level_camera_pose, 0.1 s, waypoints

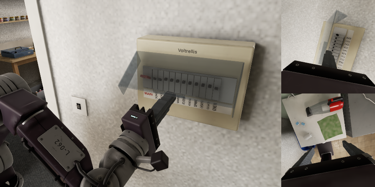R -226 427 -70, 0 100 0, -46 0 -89, 110. L 67 227 475, 56 -30 77, 17 95 25, 0. Camera 1705, -1 41 91, 100 1 0
R444607232500600500454500411110 L517557369556470577517595525000

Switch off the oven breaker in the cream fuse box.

L515546367557477579514597519000
